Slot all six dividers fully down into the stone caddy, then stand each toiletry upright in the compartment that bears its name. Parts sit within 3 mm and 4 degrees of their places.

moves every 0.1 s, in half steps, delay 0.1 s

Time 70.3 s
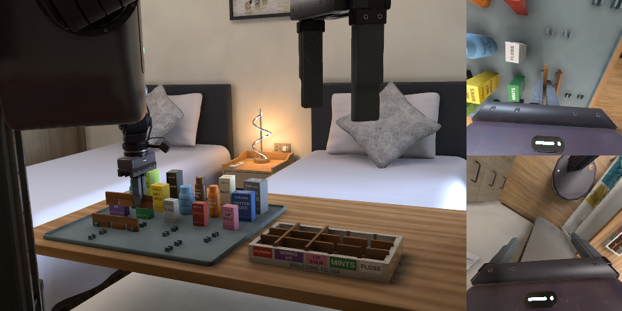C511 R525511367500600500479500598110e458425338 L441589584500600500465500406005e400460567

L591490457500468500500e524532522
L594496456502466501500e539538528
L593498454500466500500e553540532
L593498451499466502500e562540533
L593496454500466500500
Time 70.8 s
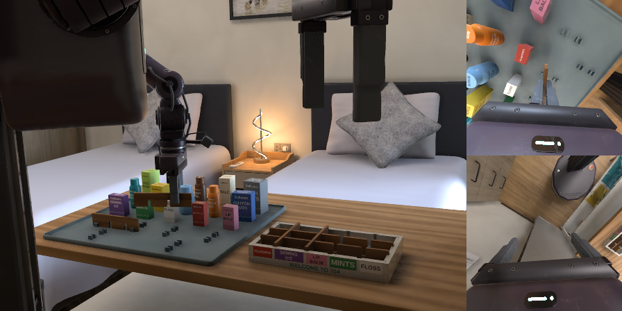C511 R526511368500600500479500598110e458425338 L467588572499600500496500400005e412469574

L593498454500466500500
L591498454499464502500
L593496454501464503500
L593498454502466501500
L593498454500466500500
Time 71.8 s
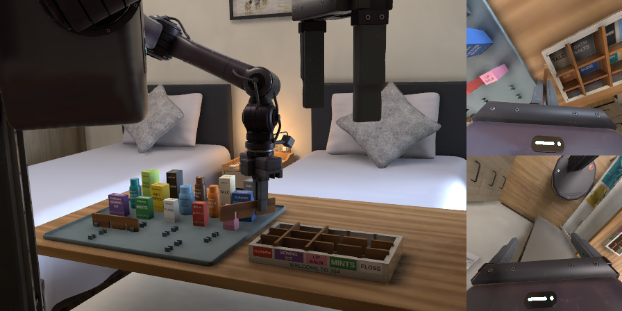C511 R526511367500600500479500598110e457426338 L520588546497600498559500419005e462486576

L593496454500466500500
L591498454500466500500
L591498454500466500500
L591496454498466499500
L582498461498470499500
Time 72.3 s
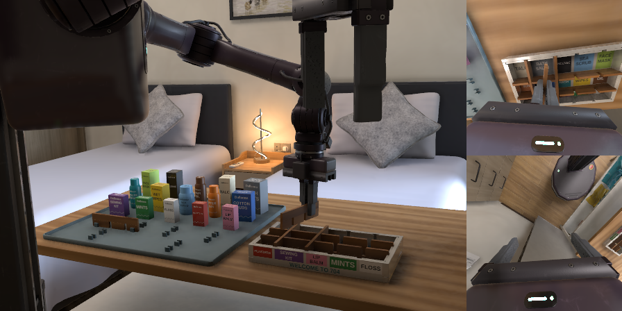C511 R526511367500600500479500598110e457426338 L544587535497600497580501440005e481490566

L569500467500474500500
L550506474501482498500
L534510483501490498500
L514516492
L501518498
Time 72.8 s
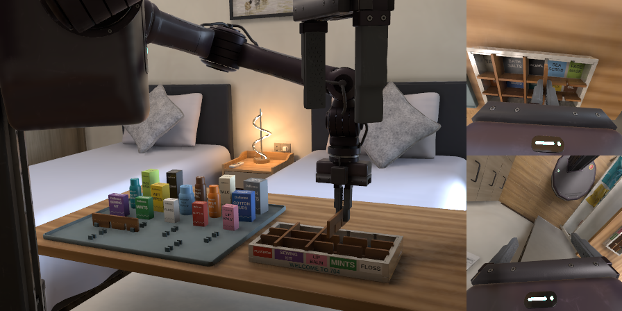C511 R526511367500600500479500598110e457426338 L559590527497600496590501456005e496494552

L496512502
hold
hold
hold
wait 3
L495498504
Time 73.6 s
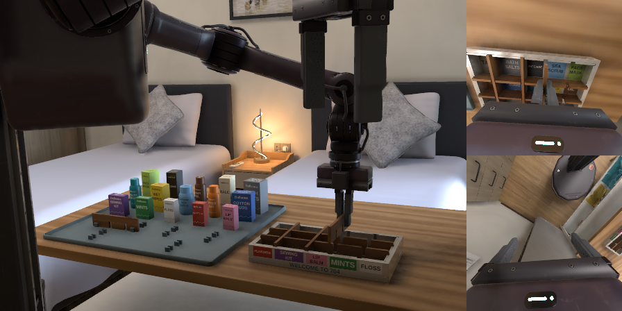C511 R526511367500600500479500598110e457426338 L559591527497600496590501455005e496494551

hold
hold
hold
L497500501
L499504502
L499508502
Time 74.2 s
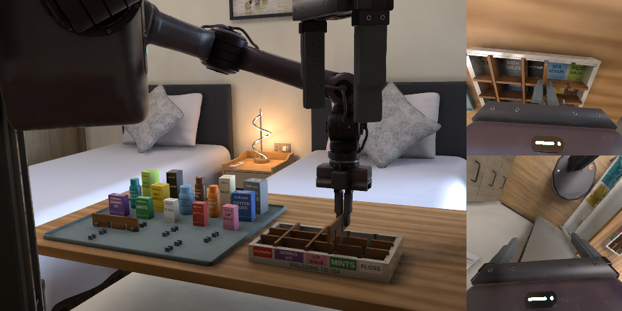C511 R526511367500600500479500598110e457426338 L559592528497600496590501456005e496495551

L500508500
L499508502
L497508501
L497508501
L497508501
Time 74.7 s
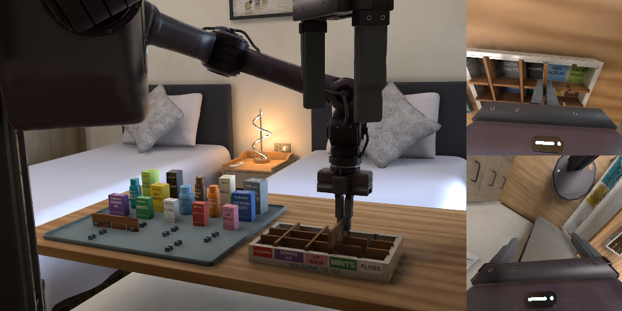C511 R526511367500600500479500598110e457426338 L560594527497600496590501455005e496496550

L496506502
L498504503
L500502504
L499502502
L499502502501500498500
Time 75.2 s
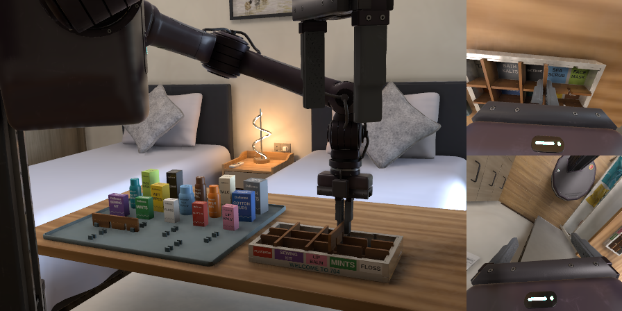C511 R526511367500600500479500598110e457426338 L560596528497600496590501456005e497497550

L499504502505500496500
L496506502507500497500
L496508502505500499500
L497508501504500498500
L497510501
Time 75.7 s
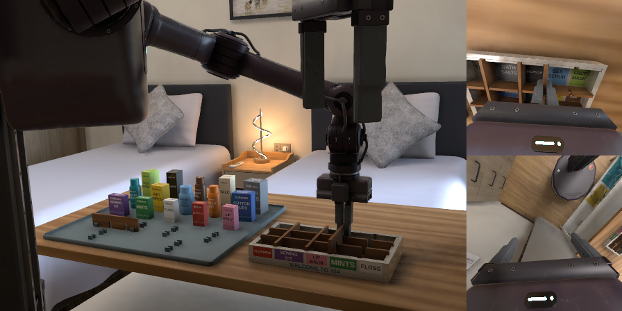C511 R526511367500600500479500598110e457426338 L560598528500600501590501456005e496497549

L496510500
L497508501
L497508501
L497510501
L497510501
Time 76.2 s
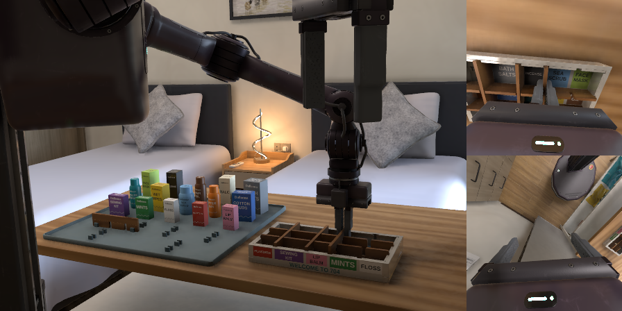C511 R526511367500600500479500598110e457426338 L560601528500600501590500456005e496499549

L497508501
L497506501
L497506501
hold
L497504501500500500500
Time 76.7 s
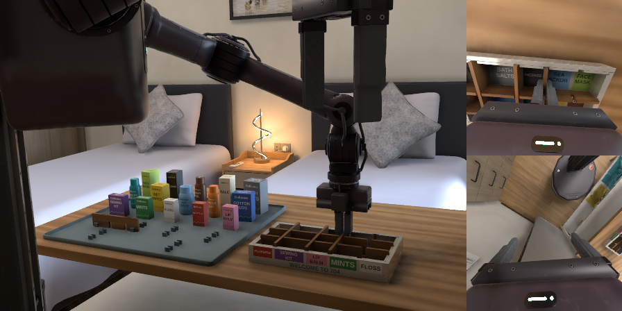C511 R526511367500600500479500598110e457426338 L560603528500600501590500456005e497500548

hold
hold
L497502501500500500519
hold
L497500501
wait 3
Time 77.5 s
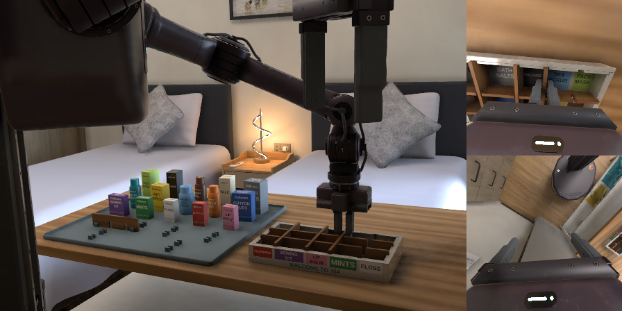C511 R526511367500600500479500598110e457426338 L560603528500600501590501456024e497500548

hold
hold
L497484501
L497468501
L497458501
L492456502500498500500
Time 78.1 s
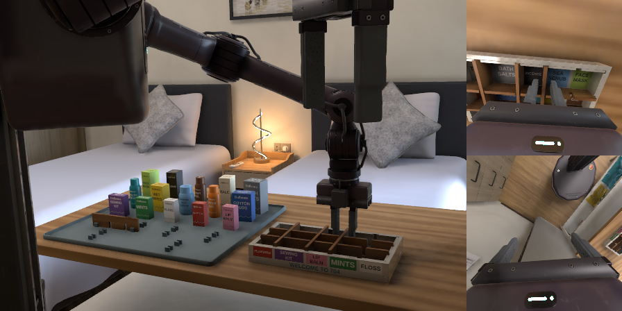C511 R526511367500600500479500598110e457426338 L560599528500600501590500456024e496498549

L476464509500494500500e486478527
L453478520500490500500
L426488530500480500500
L406496536499472502500
L399500540498470499500
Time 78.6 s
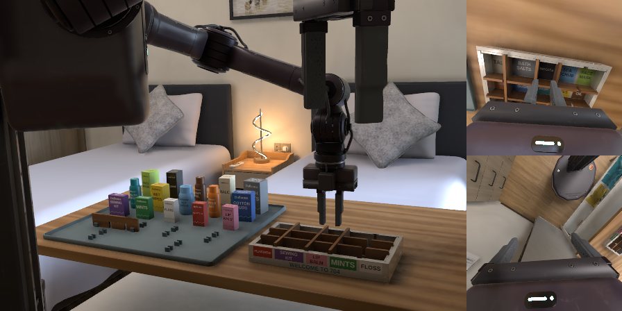C511 R526511367500600500479500598110e457426338 L550592532500600501593500464024e488494560

L399500540498470499500
L399500540499470502500
L402500539499470502500
L399500540500468500500
L399498540500468500500
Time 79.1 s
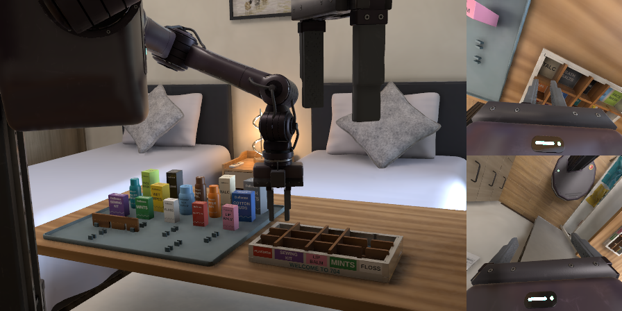C511 R526511367500600500479500598110e457426338 L523592543500600501600500492024e464491574

L399498540500470500500
L400500538500470500500
L400500538500470500500
L400500538500470500500
L399500540499470502500
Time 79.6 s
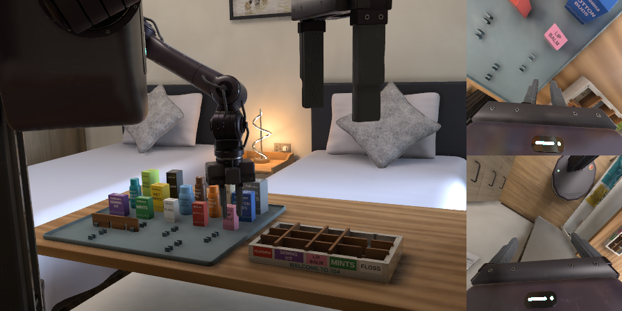C511 R526511368500600500479500598110e457426338 L492592555500600501597499525024e433480580

L400500538497468501500
L400498538498468499500
L400498538500470500500e429450478
L402498539500470500500e434454474
L400500538500470500500
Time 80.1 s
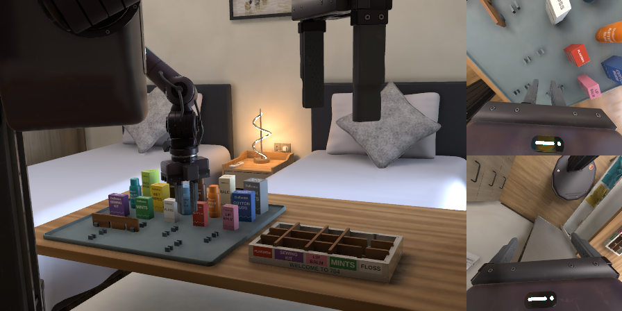C511 R526511368500600500479500598110e458426338 L465592566500600500585500553024e413466574

L400500538500470500500
L400500538500470500500
L400498538500470500500
L400498538500470500500e465472472
L400500538500470500500
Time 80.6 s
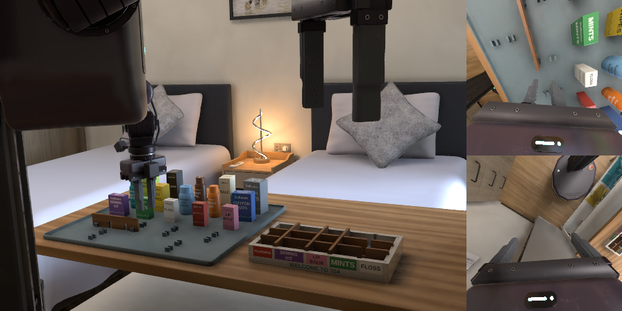C511 R526511368500600500479500598110e458425338 L437592577500600500566500575024e402455567

L406500536501470498500
L416500531500474500500
L431502526500478500500
L451508519500486500500
L468510511500494500500
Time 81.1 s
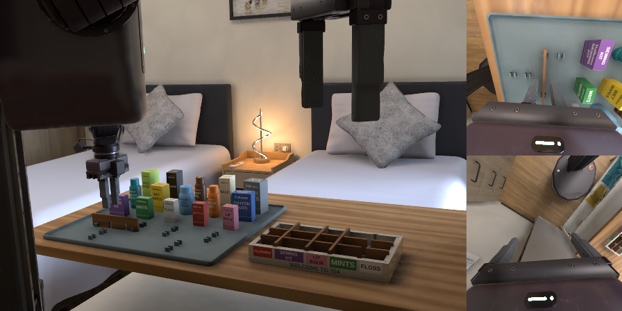C511 R526511368500600500479500598110e458425338 L415592586500600500546500589024e398453563

L484506504
hold
hold
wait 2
L499500497
L500500496
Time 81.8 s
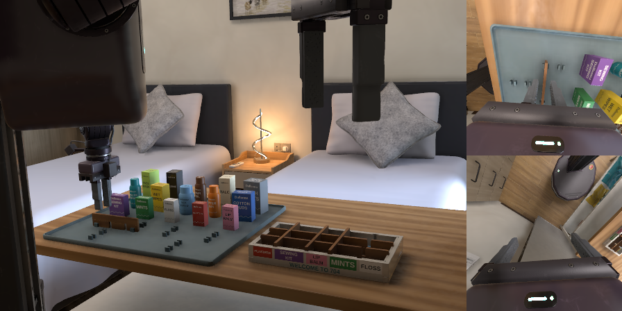C511 R526511368500600500479500598110e458425338 L412594587500600500544500590024e398453564

hold
L501498498
hold
hold
L498508499
L498520499502500501500
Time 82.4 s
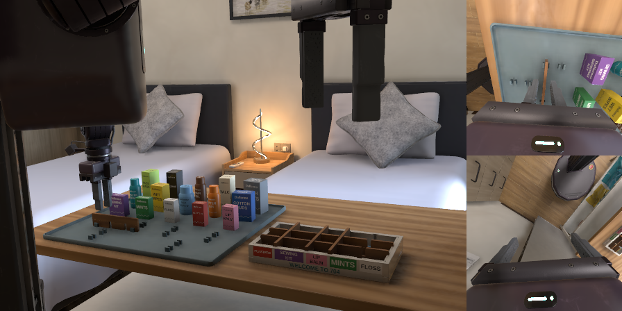C511 R526511368500600500479500598110e458425338 L412594587500600500544500590024e398453564

L500532500e508530514
L502538501
L502534501
L498524499500500500476
L498514496
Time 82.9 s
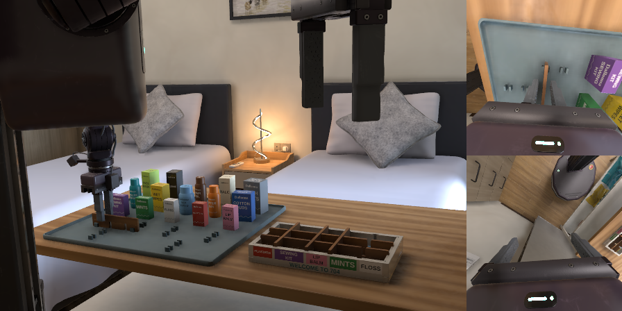C511 R526511368500600500479500598110e458425338 L412603587500600500544500590024e402461568

L499506497
L499502497
hold
hold
hold
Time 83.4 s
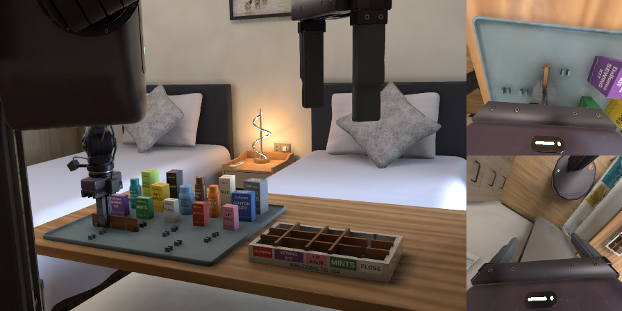C511 R526511368500600500479500598110e458425338 L412604587500600500544500590006e403462569

hold
hold
L498484499
L501466498
L511446493500502500500
L525434485500506500500
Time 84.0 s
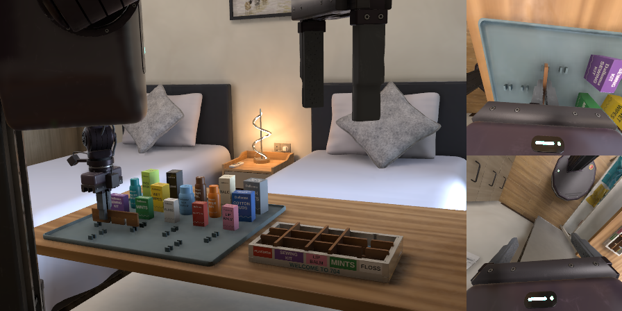C511 R526511368500600500479500598110e458425338 L413600587500600500545500590005e401459567

L549442476500512500500
L572460469500520500500e495482490
L590478463498526499500
L599492459499528497500
L600498458500528500500
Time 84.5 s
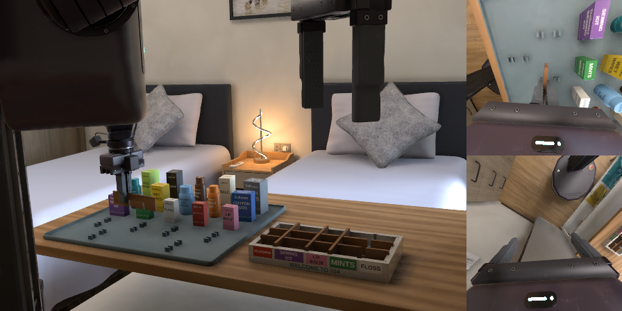C511 R526511367500600500479500598110e458425338 L434588578501600500562500579005e400453565

L600500458500528500500
L600500458498528499500
L599498457498530499500
L599496457499530497500
L600498458499528497500
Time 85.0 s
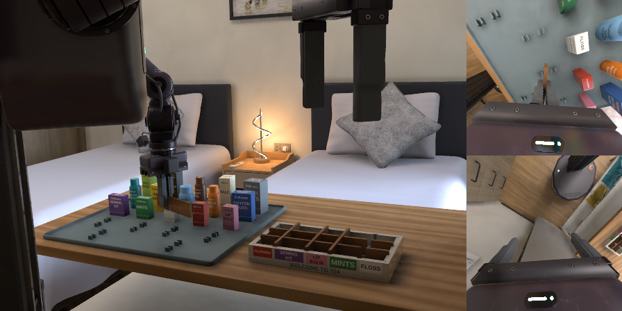C511 R526511368500600500479500598110e458426338 L462588566501600499581500558005e412463574

L600498458498528499500
L600498458500528500500
L599498457500530500500
L600498458498530499500
L600498458498528499500
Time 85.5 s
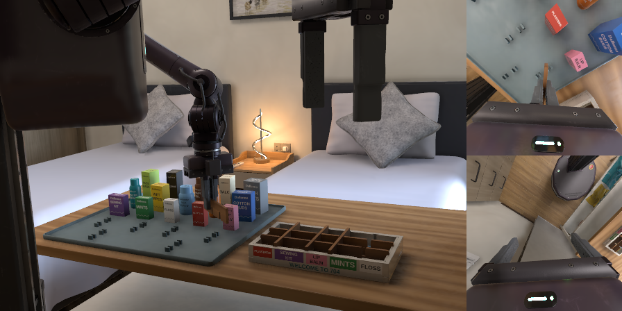C511 R526511368500600500479500598110e458426338 L491588555501600498594500534005e432479580

L599498457500528500500e596546500
L599496457500528500500
L600496458501530498500
L599498457498530499500
L598498458498528499500
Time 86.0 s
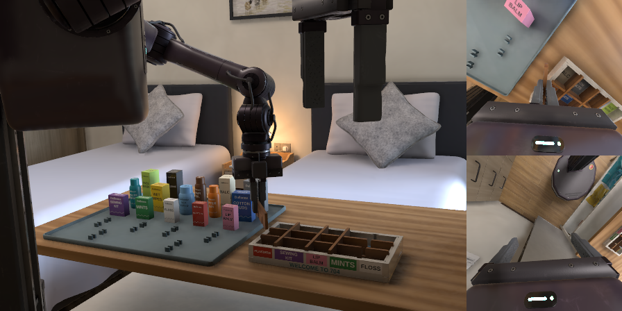C511 R526511367500600500479500598110e457426338 L519587543500600496600500506005e458490576

L598498458500528500500
L599496457500528500500
L599496457498528499500
L599498459499530497500
L598498458499530497500
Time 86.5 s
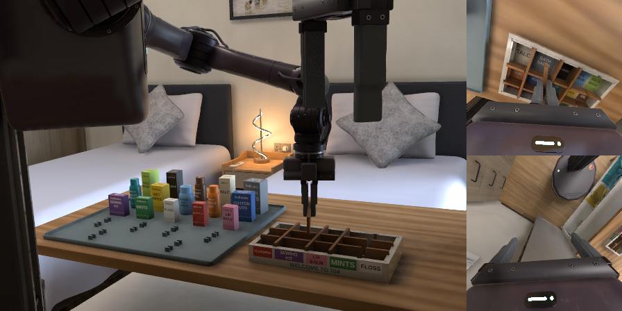C511 R526511367500600500479500598110e457426338 L547587531499600495598500478005e484495563

L596496460500528500500
L587498464500526500500
L578500468500522500500
L558506477501514498500
L539510486499508497500
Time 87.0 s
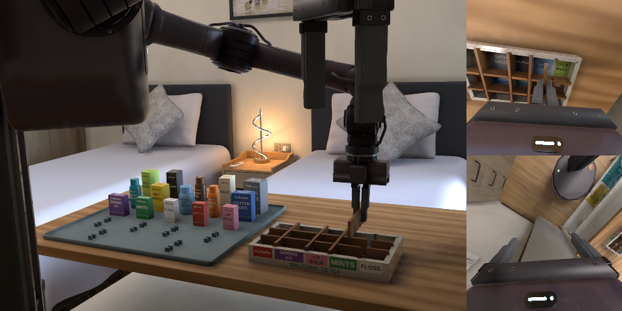C511 R526511367500600500479500598110e457426338 L571588521497600496590501457005e504494540

L516516496
L502518501
L495512504
hold
hold
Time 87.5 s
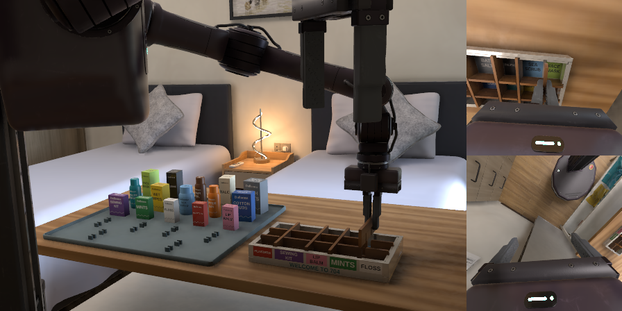C511 R526511367500600500479500598110e457426338 L573591521498600495590500456005e506495534

L496498500
hold
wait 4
L492498505
hold
hold
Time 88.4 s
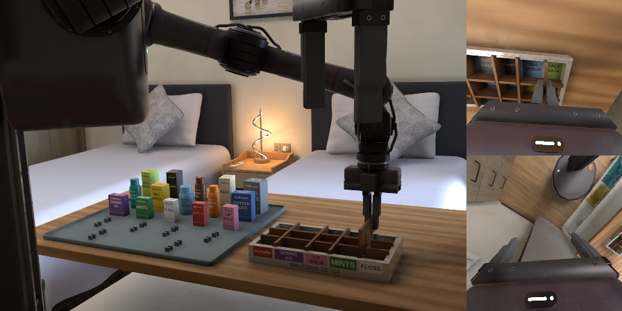C511 R526511367500600500479500598110e457426338 L573591521498600495590500456005e506495535

hold
hold
L497500501500502500500
L497502498
L497504498
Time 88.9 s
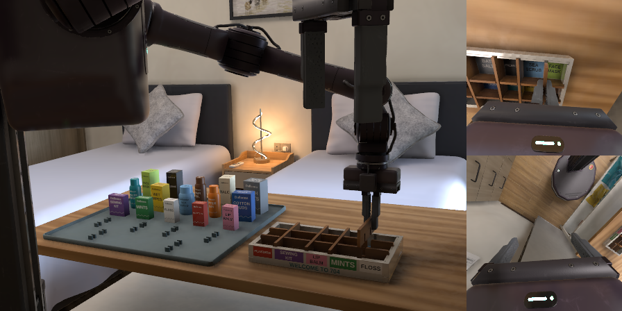C511 R526511367500600500479500598110e457426338 L573592521498600495589500455005e506495535

L496508500
L496508502
L496508502
L496508500
L496508500
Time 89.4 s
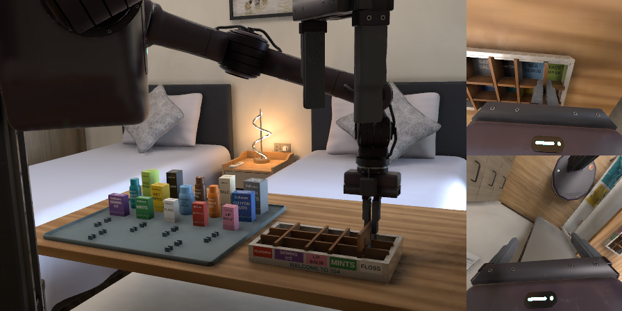C511 R526511367500600500479500598110e457426338 L573594521498600495589500455005e507497533

L497506501
L498504503
L497502505
L497502505501500498500
L496502502504500498500
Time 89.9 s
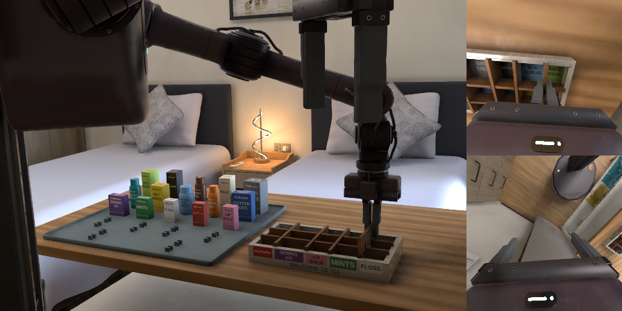C511 R526511367500600500479500598110e457426338 L573596521498600496589500455005e507498532

L496502502507500497500
L496504502
L495508501504500498500
L496510500504500498500
L496508500
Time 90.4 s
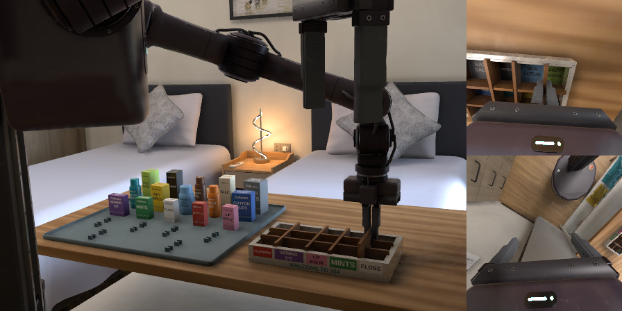C511 R526511367500600500479500598110e457426338 L573598521500600500589500455005e506498532

L496508500
L496510500
L496510500
L496508500501500498500
L496508502
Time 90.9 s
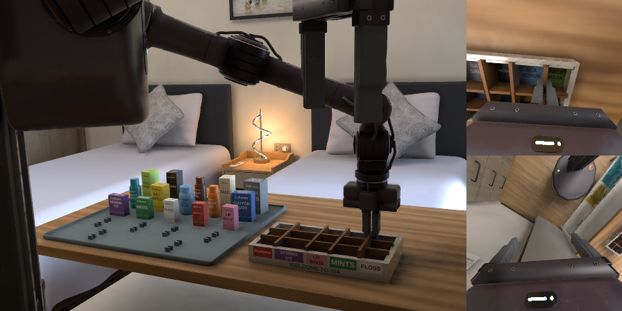C511 R526511367500600500479500598110e457426338 L573601521500600501589500455005e506500531

L496506502
L496504500
L496504500
L496504502
hold
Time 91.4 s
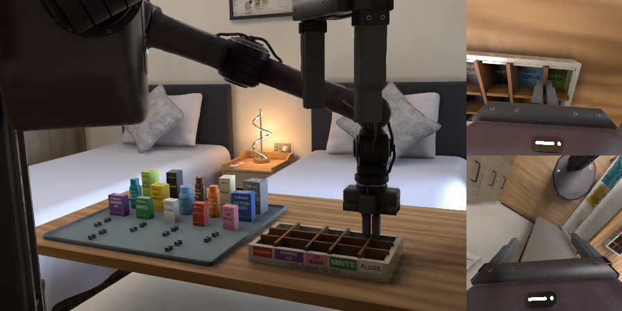C511 R526511367500600500479500598110e457426338 L573603521500600500589500455005e506501529

hold
hold
L496502502500500500519
L496500502
hold
hold
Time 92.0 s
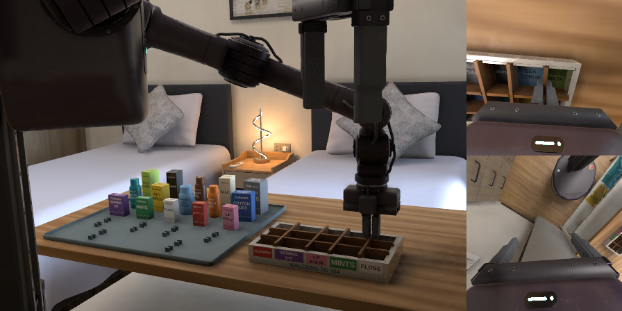C511 R526511367500600500479500598110e457426338 L573603521500600501589500455014e507501529

hold
L496496500
hold
hold
hold
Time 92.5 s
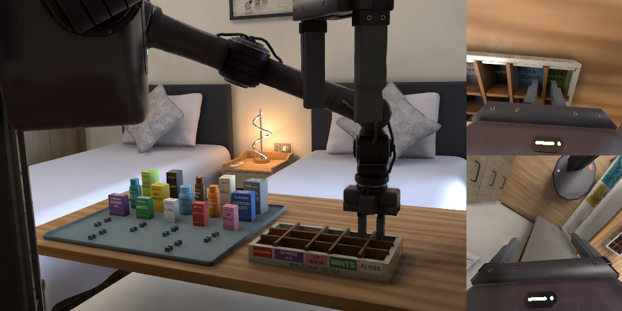C511 R526511367500600500479500598110e457426338 L573603521500600500589500455024e506501529

hold
L495486501
L495470501
L495454504
L491446504500500500520
L478456513500494500500e490474540
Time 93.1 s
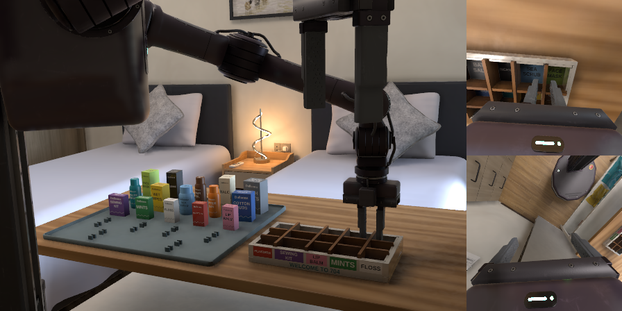C511 R526511367500600500479500598110e457426338 L573597521501600500589500455024e506498534

L465470523500484500500
L449482535500474500500
L440490541500468500500
L436496543499466502500
L437496542497466501500
